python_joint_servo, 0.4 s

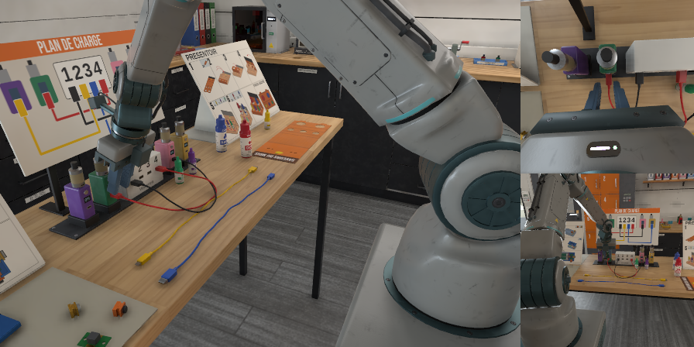R joints -14 42 -27 99 46 28 -45, 673 -42 75, 37 2 -93, 6 -100 0, 22. Torso joints 551. Base. Camera 114 460 427, 39 -82 -42, -90 -43 0
arm.servo_j([-0.249, 0.729, -0.470, 1.720, 0.808, 0.488, -0.786])
arm.gripper.move(0.022)
torso.move(0.551)
base.move(0.000, 0.000, 0.000)

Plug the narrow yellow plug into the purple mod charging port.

arm.servo_j([-0.094, 0.638, -0.262, 1.821, 0.797, 0.491, -1.200])
